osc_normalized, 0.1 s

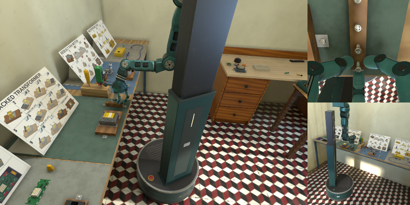R 192 313 849, 1 0 -100, 51 -86 0, 19, tips 0 -18 152, 16 9 152, -16 9 152. Base. Camera -741 539 1573, 71 -36 -61, -42 -91 4

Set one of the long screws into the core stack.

[0.000, 0.000, 0.000, 0.000, 0.000, 0.000, 0.80, 0.000, 0.025, 0.001, -0.020, -0.012, -0.003, 0.021, -0.013, -0.001, 0.000, 0.000, 0.000]
